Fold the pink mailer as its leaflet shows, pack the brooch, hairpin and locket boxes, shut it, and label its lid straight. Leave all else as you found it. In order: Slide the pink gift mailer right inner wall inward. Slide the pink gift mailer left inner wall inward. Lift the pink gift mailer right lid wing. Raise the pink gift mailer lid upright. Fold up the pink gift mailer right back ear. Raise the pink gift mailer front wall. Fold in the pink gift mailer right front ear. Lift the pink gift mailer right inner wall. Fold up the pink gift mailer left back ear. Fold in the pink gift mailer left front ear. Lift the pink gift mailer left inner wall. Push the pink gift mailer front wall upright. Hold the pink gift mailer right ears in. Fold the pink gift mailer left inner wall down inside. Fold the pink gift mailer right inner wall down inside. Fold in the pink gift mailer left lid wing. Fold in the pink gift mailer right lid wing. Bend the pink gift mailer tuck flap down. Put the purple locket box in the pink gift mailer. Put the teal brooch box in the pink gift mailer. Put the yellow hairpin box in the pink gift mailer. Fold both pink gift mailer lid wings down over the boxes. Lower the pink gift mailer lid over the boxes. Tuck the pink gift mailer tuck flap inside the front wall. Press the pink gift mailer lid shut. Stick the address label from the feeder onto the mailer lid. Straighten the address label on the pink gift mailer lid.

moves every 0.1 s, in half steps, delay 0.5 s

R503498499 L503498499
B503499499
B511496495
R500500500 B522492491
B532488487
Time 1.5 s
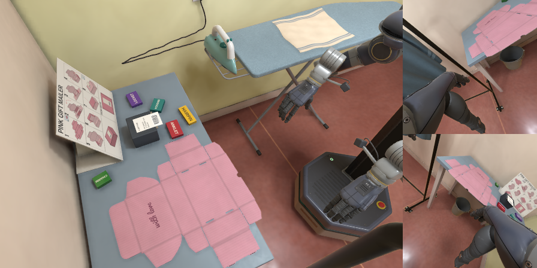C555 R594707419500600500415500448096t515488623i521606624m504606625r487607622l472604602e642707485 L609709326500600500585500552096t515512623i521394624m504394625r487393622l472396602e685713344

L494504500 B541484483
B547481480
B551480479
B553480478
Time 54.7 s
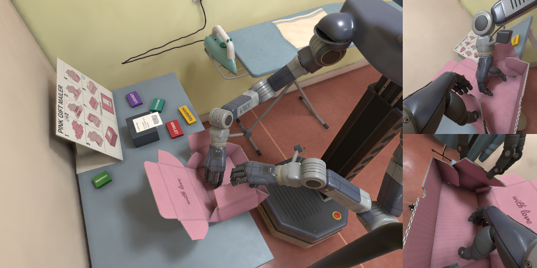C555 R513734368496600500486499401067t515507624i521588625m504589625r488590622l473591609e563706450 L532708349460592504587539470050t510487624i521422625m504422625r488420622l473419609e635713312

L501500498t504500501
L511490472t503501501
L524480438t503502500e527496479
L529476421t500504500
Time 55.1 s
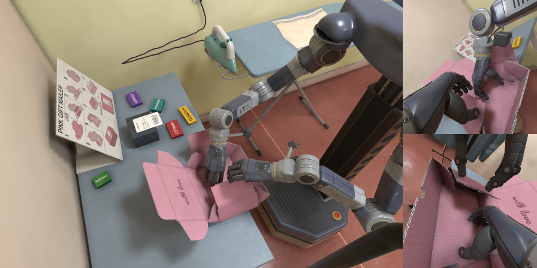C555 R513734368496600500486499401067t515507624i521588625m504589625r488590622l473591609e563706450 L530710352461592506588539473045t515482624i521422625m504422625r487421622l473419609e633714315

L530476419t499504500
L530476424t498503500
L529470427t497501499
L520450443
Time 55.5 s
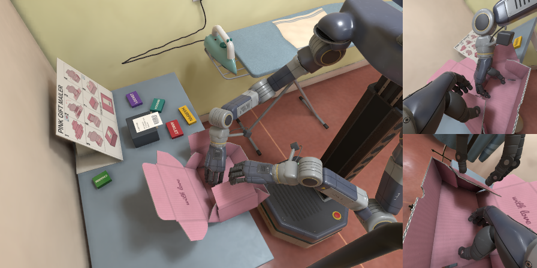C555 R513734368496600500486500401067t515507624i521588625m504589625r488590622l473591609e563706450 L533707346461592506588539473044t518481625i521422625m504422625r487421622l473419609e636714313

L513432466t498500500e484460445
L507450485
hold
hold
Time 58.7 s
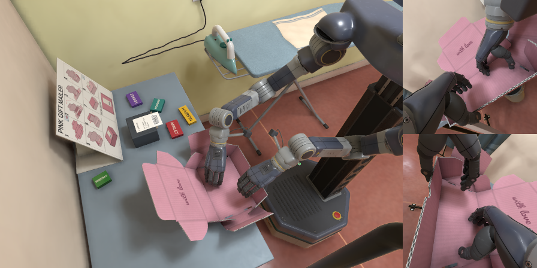C555 R513734368496600500486500401067t515507624i521588625m504589625r488590622l473591609e563706450 L539724350482598493591519536061t515492625i521416625m504416625r487416622l473413609e641715381

L503546499
L503538499t500494500
L504526499
L504526499
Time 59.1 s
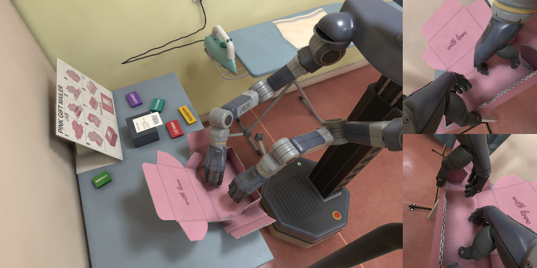C555 R513734368496600500486500401067t515507624i521589625m504589625r488590622l473591609e563706449 L533728348500600500593500536064t515495624i521416625m504416625r487416622l473413609e622702391

Lt500496500
L503526499502500494500m500500501
hold
R501512503 Li500499501
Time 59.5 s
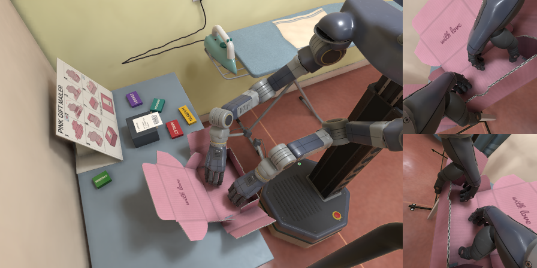C555 R513734368496600500486500401067t514507624i521589625m504589625r488590622l473591609e563706449 L534734348500600500593500536060t515491624i521416625m504416625r487416622l473413609e623703391

R501480504 Lm501500502
R499446504t500498500
R496422501e466468502
R494426505500496500500t500507500i500496499m500494500r500494500l500493501 L504526499
R486442512495484503500t500512500i500490499m500488500r500488500l500487501 Lm501498501
R476458516490474505500t500512500i500489500m500488500r500488500l500488500 Lt500495501
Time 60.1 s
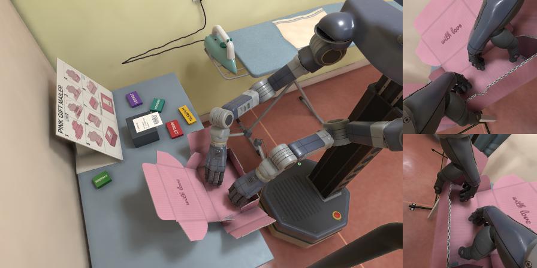C555 R513734369496600501486500401069t515506624i520590625m504589625r488590622l473591609e563706450 L534735348498600500593501537060t515491624i521416625m504416625r487416622l473413609e624703391

R471466518488468505500t500511500i500487500m500488500r500488500l500490499 Li500497500
R471466518486468504500t500506500i500492500m500494500r500495500l500498500
R471464518486468506500t501509499m500498500r500495500l500497500
R473466519487468507500t500501500i500497500m500496500r500496500l500497500
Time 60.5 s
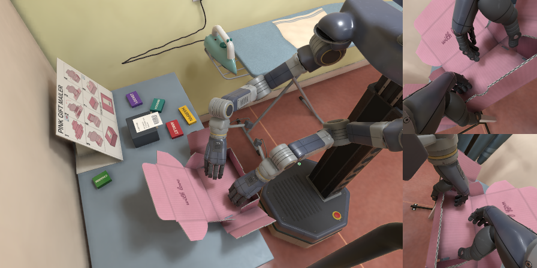C555 R512719370496600501489501401063t515509624i521586625m504586625r488587622l473586610e556699450 L534734348498600500593502537060t515491624i521417626m504416625r487416622l473413609e625703391

R471472520487470507500t501500500i500499500m500499500 Lm501498502
R470480522487470507500t501512497i500493499m500496499 Li500497500
R468490523487468507500t499500500i500501500m500501500
R465502525487468507500t500511498i500494499m500496500 Lt499496500
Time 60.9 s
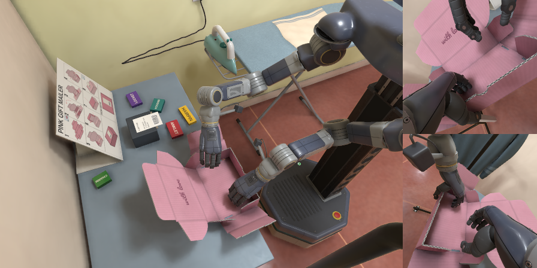C555 R507711373493599492510492401038t515520624i521573625m504573625r488574622l473575609e553696451 L534735348498600500593502537060t515491625i521416625m504416625r487416622l473413609e625703391

R464512527487468507500t500496501i500501500m500501500
R468522523488470505500t501508498i500495499m500498499 Lt500496499
R474544509491478503500t500494502i500502501m500501501
R482560492495488503500i500502501m500500501
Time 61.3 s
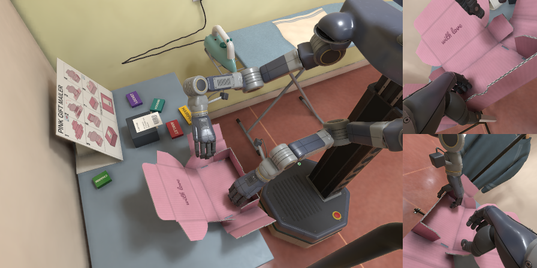C555 R501705378491597479534483407030t516525624i521570625m504570625r488570622l473572609e549690452 L534734348498600500593502537060t515491625i521416625m504416625r487416622l473413609e625703391

R488558484 Li500496500
R495552482501498503500 Lm501497502
R498550480
R497542484
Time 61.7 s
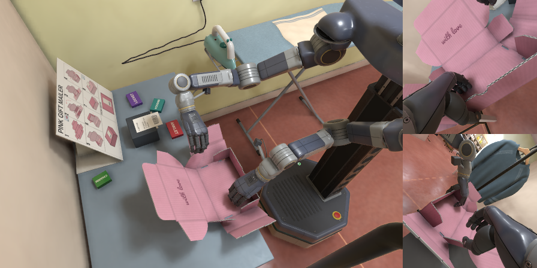C555 R493707384494594468556476420024t516530623i521567624m504569624r488570622l473572609e544683449 L534734348498600499593502537060t515491625i521416625m504416625r487416622l473413609e625703391

R497522491 Li500496500
R499506496 Lm501496502
hold
Rt500507500i500495500m500495500r500495500l500495500
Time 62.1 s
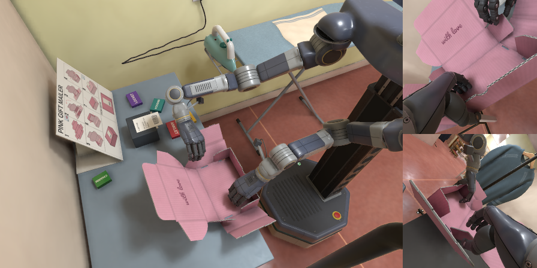C555 R491719381494593465561475424029t515525625i521569625m504569625r488570622l473572609e544682444 L534735348498600499593502537060t515491624i521416625m504416625r487416622l473413609e625704391

hold
Rt500506500i500495500m500495500r500494500l500495500 Lm501496502
Rt500506500i500495500m500495500r500494500l500495500 Lt499495501
Rt500505500i500495500m500495500r500494500l500495500 Li500498500m501495502
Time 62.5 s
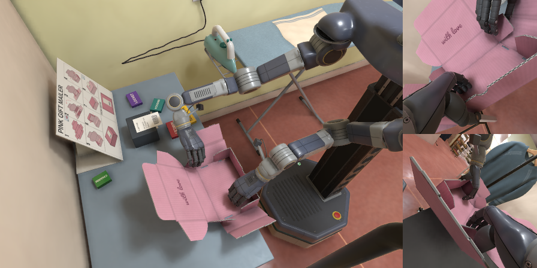C555 R490725379494594465561476424029t515525625i521569625m504569625r488570622l473572609e544682442 L534735348498600499593502537060t515491624i521415625m504416625r487416622l473413609e625704391

Rt500506500i500495500m500495500r500494500l500495500
Rt500506500i500495500m500495500r500494500l500495500
Rt500506500i500495500m500495500r500494500l500495500
Rt500505499i500494500m500495500r500494500l500495500
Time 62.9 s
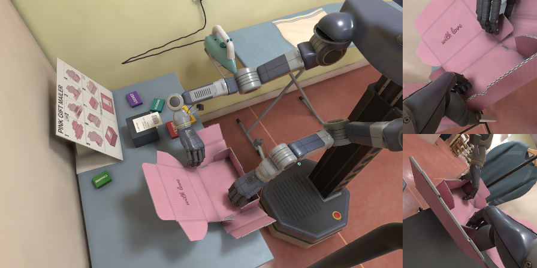C555 R490725379494594465561476424018t515531625i521564625m504564625r488565622l472567609e544682442 L534735348498600499593502537060t515491624i521415625m504416625r487416622l473413609e625704391

Rt500502499i500494500m500494500l500495500
Rt500510496i500495498m500498499r500497499l500494500 Li499499500
Rt502525490i499490495m500496497r501496498 Lt500496499
Rt505537481i499485492m501493495r501494497 Li499500500
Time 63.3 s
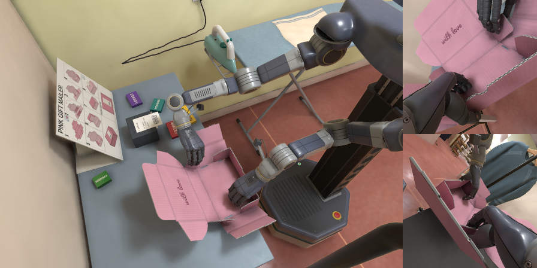C555 R490725379494594465561476424006t515538625i521558626m504558626r488557622l472561609e544682442 L534735348498600499593502537060t515491625i521415625m504416625r487416622l473413609e625703391

Rt505537480i498482491m501491495 Lm501495503
Ri497480491l500499500
Li500500501
hold
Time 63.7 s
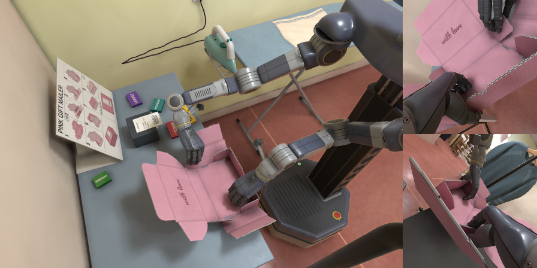C555 R490724379494594465561476424000t515540625i521553626m504554626r487553622l472553609e544682442 L534735348498600499593502537060t515490625i521415625m504416625r487416622l473413609e625703391

Rt504535481i496480490 Lt500495500m500493502
Lm500493502
hold
Lt500494500
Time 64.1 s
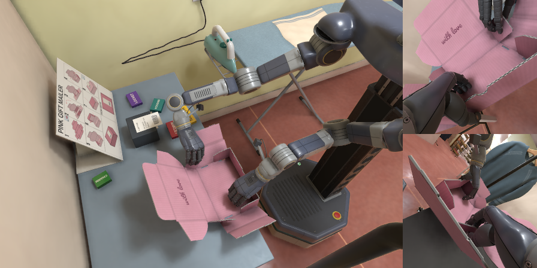C555 R490725379494593465561476425000t516542624i525554626m505554625r487553622l472552609e544682442 L534735348498600499593502537060t515491624i521415625m504417625r487416622l473413609e625704391

Lm500493502
R500500500501504503500 Li500501499m500492502
R507502498503510511500e522538536
R515502498504516520500 Li501501499
R520502496502518526500 Li501501500
R520504496502522528500 Lt500495501
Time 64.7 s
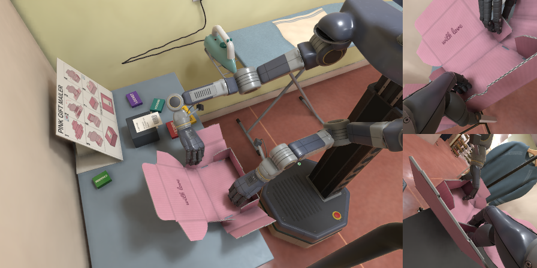C555 R490725379494594465561476425000t516542624i521554626m505554625r487553622l472551609e544682442 L534734348498600499593502537060t515491624i521415626m504416625r487416622l473413609e625704391

R521506494502524528500
R521506494501524530500r501492496
R520508496497520529500
R519510500493514529500 Lt500495500m501492503
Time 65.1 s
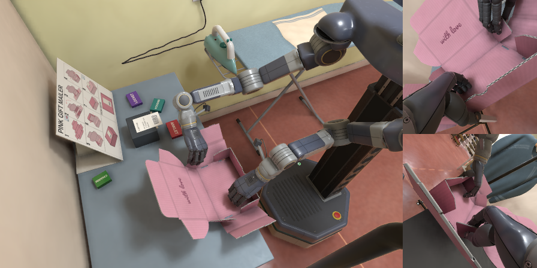C555 R492725378478592469556486418000t515542624i521554626m505554625r487554622l472551609e551693450 L534735348498600499593502537060t515491624i521416625m504416625r487416622l473413609e625704391

R518512503490508532500
R518512503487504534500
R517514505487500534500 Lm500492503
R515516507487500534500 Lt500496499i500502501
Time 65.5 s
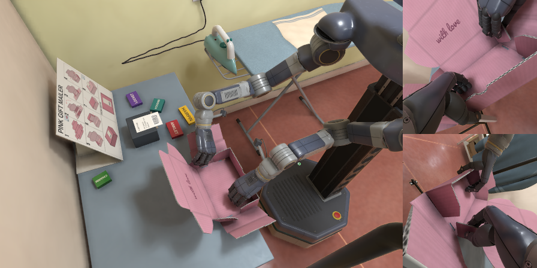C555 R496725378455586474545496411000t515542624i521554626m505554625r487553622l472551609e560702455 L534735348498600499593502537060t515490625i521415625m504416625r487416622l473413609e625704391

R513516504488500530500
R513516504490500526500
R510510503493500517500
R504506501 Li499501500
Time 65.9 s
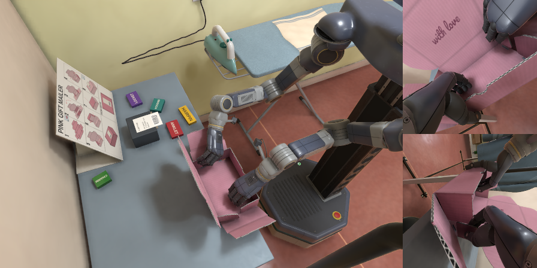C555 R499727378434570471540499408000t515542624i521554626m505554625r487554622l472551609e576713457 L534735348498600499593502537060t515490625i521415625m504416625r487416622l473413609e625704391

R501508498499498504500
Lm500491503
hold
Lt500497501i500499500m500489503r500497500l500498500
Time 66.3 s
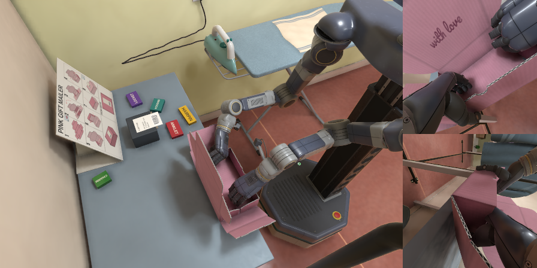C555 R501729380421551466540500408000t515542624i521554626m505554625r487554622l472551609e593720455 L534734348497600499593503537060t515491624i521416626m504416625r487416622l473413609e625704391

L504522499t500500501i500496500m500485502r500495500l500497500
L506516500t501498500i499497500m500487502r501498500l500499500
L506506500t501503500i499493499m500482501r501496500l500497499
R502508501 L508494500t501498500i500500499m500495502r500502500l500501500
L513478500500500506500t500497500i501504500m500503500r500505500l500505500
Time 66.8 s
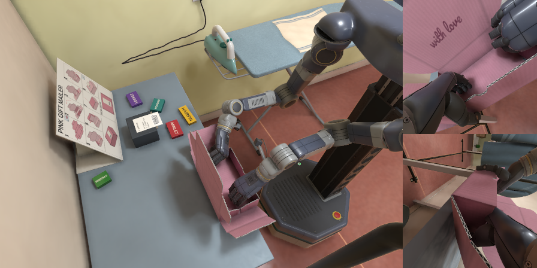C555 R501729380421552466540500408000t516542624i521554626m505554625r487554622l472551609e592720455 L534734348497600499593503536060t515491624i521416626m504416625r487416622l473413609e625704391

Rt505534482r502492496 L515460498495500523500i501506501m500508499r500504500l500506501
L518452495492500533500i500506500m500509498r500505500l500504500
L518452489491502535500t500489499i500507500m500500499r500503500
L517456485491502535500t499500500i500501500m500502500r500501500
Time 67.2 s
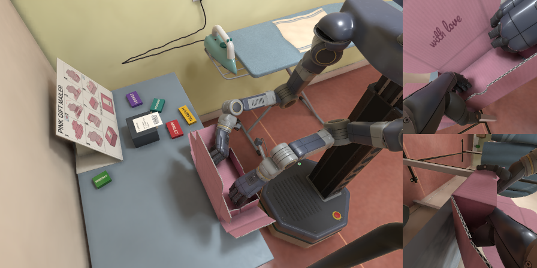C555 R501729380421552466540500408000t515542624i521554626m505554625r487553622l472551609e593720455 L534734348499600499593501536064t515490625i520412626m504411626r488412622l472410609e625703392

L518460483492500533500t500502500i500499500m500503500r500501500
L529466475495504530500e566540437
L542470465497508524500e571540422
L547470458500510521500e562522444
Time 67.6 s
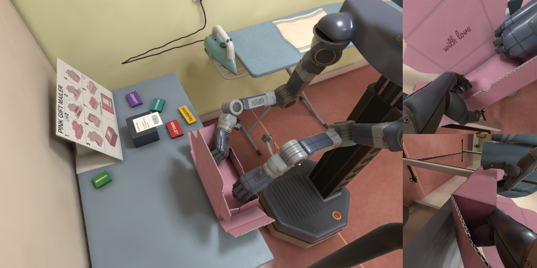C555 R501729380421551466540500408000t516543624i521555626m505554625r487553622l472551609e593720455 L537727348485599496592516536057t515488625i521417626m504414626r488416622l472416609e634707391

L550468449503510518500e544508468
L545466443507508513500
L524466451510504501500
L504472461513500492500
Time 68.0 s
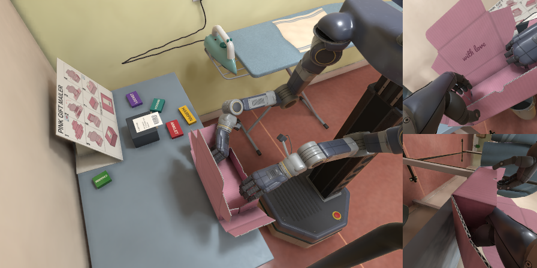C555 R501729380421551466540500408000t516543624i521555626m505554625r488553622l472551609e593720455 L542717342458590491585543532054t515487624i521418625m504418625r488418622l473416609e653717376

L499478464516498488500
L499480462517498485500e479502315
L498474453521498481500e467480320
L498472447524498484500
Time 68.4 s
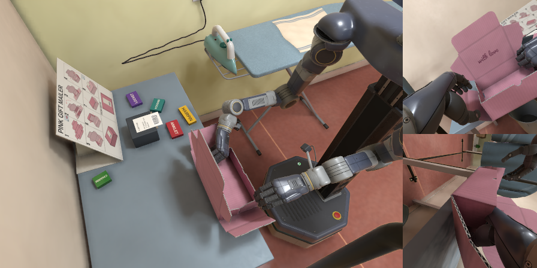C555 R501729380421551466540500408000t516543624i521555626m505554625r488553622l472551609e593720455 L550710333447585495581552527054t515487624i521418625m504418625r488418622l473416609e658718371

L509498438527500494500
L523532428532500506500
L531550422534500513500
L530556425534500513500
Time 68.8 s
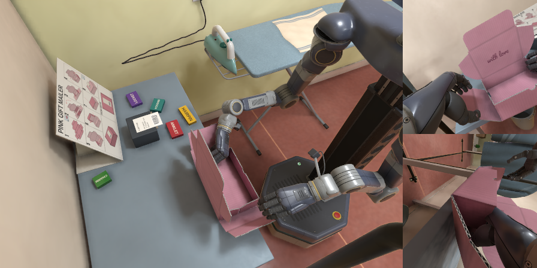C555 R501729380421551466540500408000t516543624i521555626m505554625r488553622l472551609e593720455 L551704324455589505585541533054t515487624i521418625m504418625r488418622l473416609e653722339

L517562453534502513500
Rt505533482i498479489 L503564484531502514500
L482558509528502517500
L459550523524500522500
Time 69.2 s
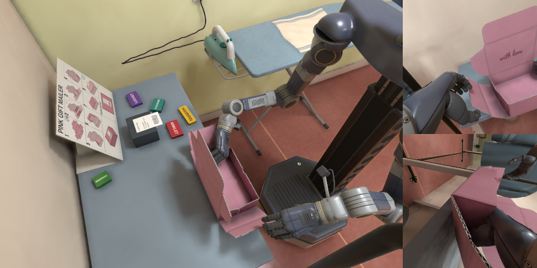C555 R501729380421551466540500408000t516543624i521555626m505554625r488553622l472551609e593720455 L553705311459588524587529541054t515487624i521418625m504418625r488418622l473416609e652720326

L437530520516496528500
L427512511510494528500
L453504504503496518500
L485500502500498506500
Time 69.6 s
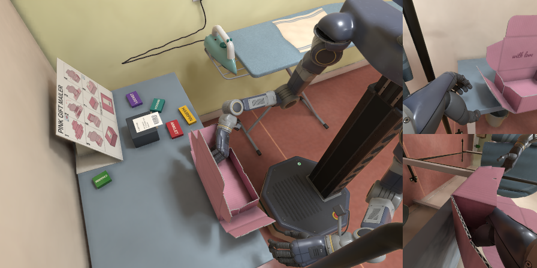C555 R501729379421551466540500408000t516543624i521554626m505554625r488553622l472551609e593720455 L557718301451574546584527547054t515487624i521418625m504418625r488418622l473416609e654722336

hold
hold
L499498502
hold
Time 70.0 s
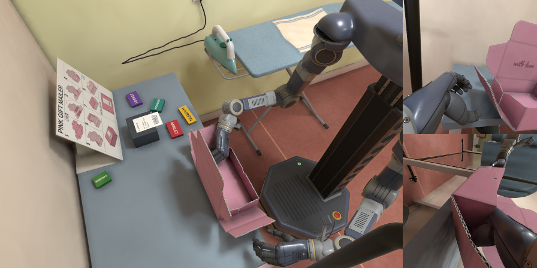C555 R501729380421551466540500408000t516543624i522555625m505554625r488553622l472551609e593720455 L543724304437556554577536553054t515487624i521418625m504418625r488418622l473416609e653722339

L494492511496504505500
L486478525489510515500
L481470534483516522500
L479470533480518525500
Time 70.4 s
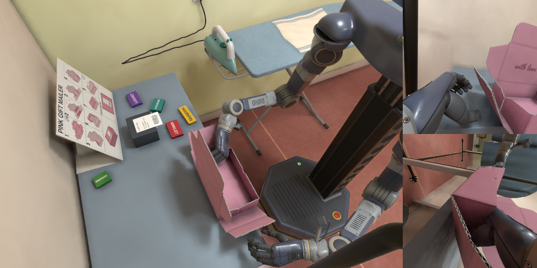C555 R501729380421551466540500408000t516543624i522555625m505554625r488553622l472551609e593720455 L541724304435554554576538553054t515487624i521418625m504418625r488418622l473416609e653722338

L480476531480516525500
L485484527480514525500
L488488524480514525500e496496478
L486490523478514524500
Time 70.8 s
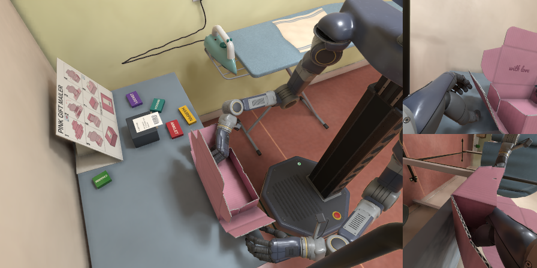C555 R501729380421551466540500408000t516543624i522555625m505554625r488553622l472551609e593720455 L539721308434552554575546547054t515487624i521418625m504418625r488418622l473416609e653722337

L486494525478512524500
L486498531478512524500i500501500
L485502533478510524500
L486504531478510524500
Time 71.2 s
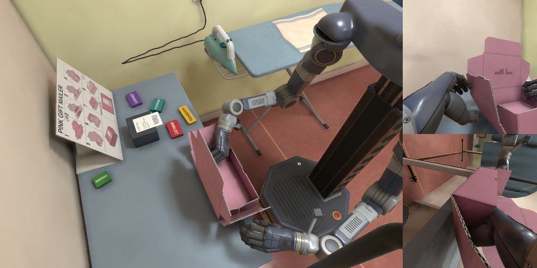C555 R501729380421551466540500408000t516543624i522555625m505554625r488553622l472551609e593720455 L535717314431548554569566529054t515487624i521418625m504418625r488418622l473416609e651722334

L486504531476512522500
L487504529473510519500
L490504524471508514500
L494502519469508505500
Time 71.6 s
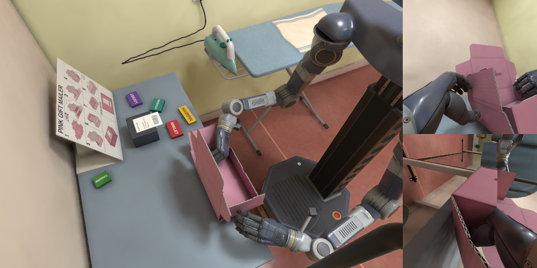C555 R501729380421551466540500408000t516543624i522555625m505554625r488553622l472551609e593720455 L531716321427544553555583508054t515487624i521418625m504418625r488418622l473416609e648721329

L495498515467508498500i501501500
L497498516465506497500
Rt504532483i498478489 L498500514463506497500e498492474
L496502513464506495500e497490470
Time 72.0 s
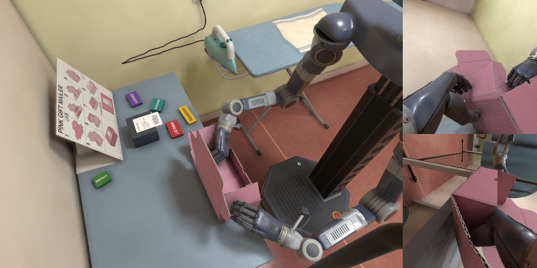C555 R501729380421551466540500408000t516543624i522555625m505554625r488553622l472551609e593720455 L528717326425543550544589490054t515487624i520419625m504418625r488418622l473416609e646720327

L494504513466504494500e494488471
L494504513466504494500
L494504513464504493500
L494504513464504493500i501500501
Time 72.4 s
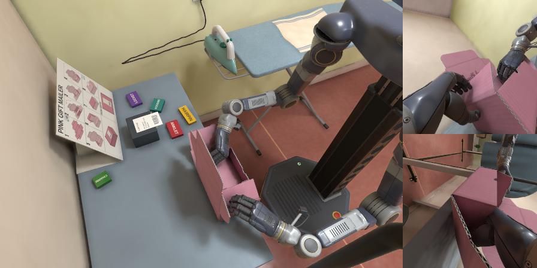C555 R501729380421551466540500408000t516543624i522554625m505554625r488553622l472551609e593720455 L527717328427555542543583465054t515487624i521419625m504418625r488418622l473416609e644719323

L494504511466504494500
L494506511466504494500
L494508513465504491500
L494508511466504487500i501501500
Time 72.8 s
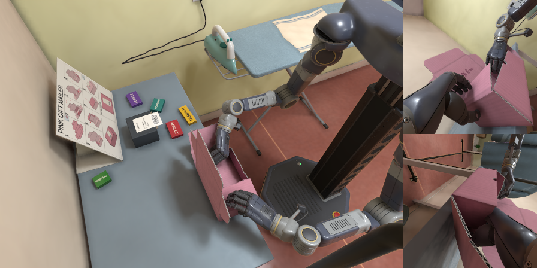C555 R501729380421551466540500408000t515543624i520555625m505554625r488553622l472551609e593720455 L526718330432567528545569443054t515487624i521419625m504418625r488418622l473416609e643716317

L493508508467502485500
L493510508469502486500i501501499e469470465
L494512505473504485500t500494500i500503500m500502500r500506500l500506500
L495518503479508481500t500492500i499504500
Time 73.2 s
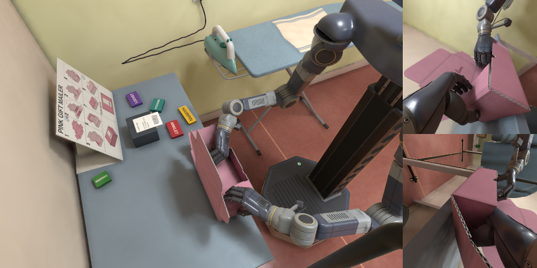C555 R501729380421551466540500408000t515543624i520555625m505554625r488553622l472551609e593720455 L525720332436576511546549426054t515487624i521418626m504418625r488418622l473416609e641713311

L496524501484508476500l500504500
L496528499486508472500t501493499i500504499m500503499r500503500l500503500
L494530498486508471500t501493499i501504499m500504499r500503500l500503500
L494530498488506473500i501504500r500503500l500503500
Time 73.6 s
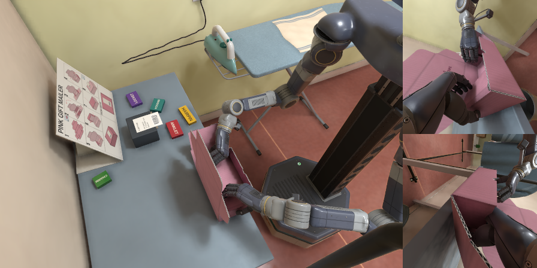C555 R501729380421551466540500408000t515543624i520555625m505554625r488553622l472551609e593720455 L523722332445583493548525416054t515487624i522419625m504418625r488419622l473417609e635708304

L497524497488504477500t501494499i500504500m500503500r500503500l500503500
L497514497490502480500t501493499i500505500m500503500
L497506497492500485500t501492499i500505499m500503500r500502500l500502500
Lt500492499i500505499m500503500r500502500l500502500
